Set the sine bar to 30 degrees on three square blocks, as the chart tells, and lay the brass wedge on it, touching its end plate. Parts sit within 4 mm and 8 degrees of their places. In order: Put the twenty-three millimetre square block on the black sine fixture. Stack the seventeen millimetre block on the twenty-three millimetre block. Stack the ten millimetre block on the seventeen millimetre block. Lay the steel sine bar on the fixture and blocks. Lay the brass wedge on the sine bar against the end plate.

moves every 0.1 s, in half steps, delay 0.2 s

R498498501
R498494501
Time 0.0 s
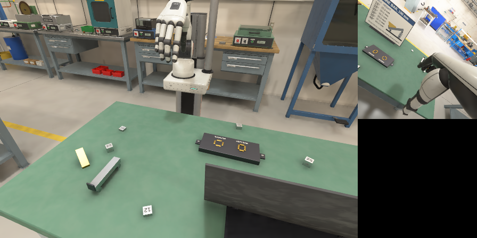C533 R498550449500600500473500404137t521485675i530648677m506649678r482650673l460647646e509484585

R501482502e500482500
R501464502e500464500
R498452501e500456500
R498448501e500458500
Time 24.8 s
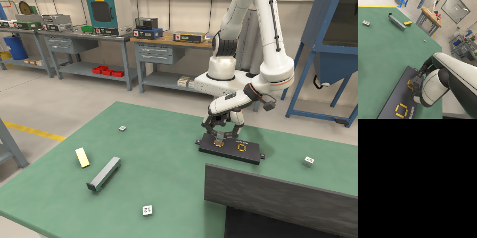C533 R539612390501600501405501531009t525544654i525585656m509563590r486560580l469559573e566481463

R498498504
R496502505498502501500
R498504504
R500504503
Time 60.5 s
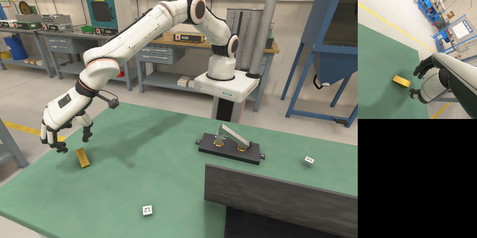C533 R410606373485597521420500440049t521532676i534601678m509601678r486558593l470556584e510510457

hold
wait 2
R516510488
R529522479
R525536483
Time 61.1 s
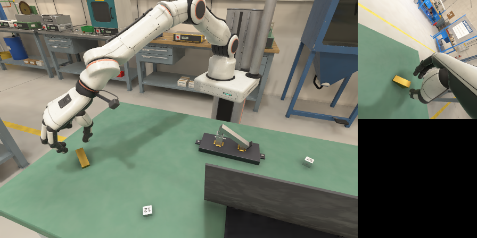C533 R410606372484597521420500440049t521532676i534601678m509601678r486558593l470556584e510510456

R511542492
R503542498500500500500
R501534502
R501518502
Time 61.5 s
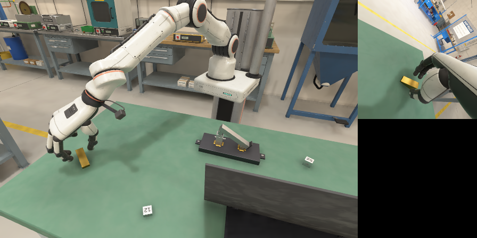C533 R415614369485597521420500440049t521532676i534601678m509601678r486558593l470556584e511513453

hold
R501498502
hold
Rt500503500i500496500m500497500
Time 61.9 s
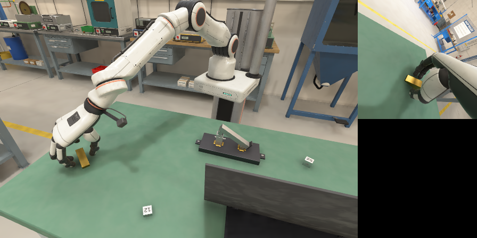C533 R415619369484597521420500440049t521532676i534601678m509601678r486558593l470556584e510516453

Rt500506500i500494500m500495500
Ri500494500
Rt500504500i500493500m500495500
Rt500504500i500494500m500495500
Ri500493500m500495500
